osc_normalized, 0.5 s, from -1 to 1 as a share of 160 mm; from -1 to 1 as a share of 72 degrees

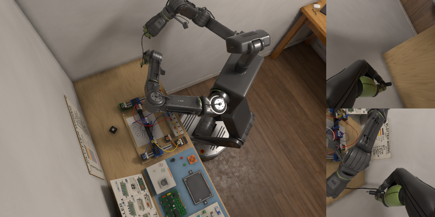R 530 79 465, 59 0 -81, 0 100 0, 0, tips 14 40 125, 16 52 126, 6 44 68, -10 41 61, -22 40 55. L 562 107 204, 64 31 -70, 0 92 40, 0, tips 14 -42 125, 16 -53 126, 6 -43 69, -10 -41 61, -21 -40 55. Base. Camera 68 761 1424, 17 -34 -92, -86 -51 3

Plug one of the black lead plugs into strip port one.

[0.000, 0.000, 0.000, 0.000, 0.000, 0.000, 1.00, 0.000, 0.000, 0.000, 0.000, 0.000, 0.000, 0.000, 0.000, 0.000, 0.000, 0.000, 0.000, 0.000, 0.000, 0.000, 0.000, 0.000, 0.000, 0.000, 0.000, 0.000, 0.75, 0.005, 0.081, -0.003, -0.003, -0.069, -0.003, 0.000, 0.000, 0.022, 0.000, 0.007, 0.018, -0.002, 0.001, 0.015, 0.000, 0.000, 0.000]
